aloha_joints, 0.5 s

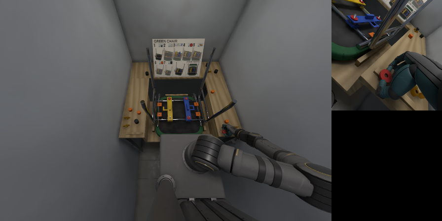R joints 117 63 41 119 -1 20 -94, 238 -254 145, -2 15 -99, 99 13 0, 12, tips 14 21 91, 15 55 91, 5 36 57. Torso joints 580. Base. Head 0 62. Camera 3 158 913, 47 0 -88, 0 -100 0
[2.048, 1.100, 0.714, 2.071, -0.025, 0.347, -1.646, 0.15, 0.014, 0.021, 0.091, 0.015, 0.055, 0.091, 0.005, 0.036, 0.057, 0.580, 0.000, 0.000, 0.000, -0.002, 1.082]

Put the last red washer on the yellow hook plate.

[2.059, 1.066, 0.732, 2.088, -0.016, 0.362, -1.634, 0.00, 0.014, 0.024, 0.089, 0.015, 0.050, 0.090, 0.005, 0.037, 0.054, 0.580, 0.000, 0.000, 0.000, -0.002, 1.082]
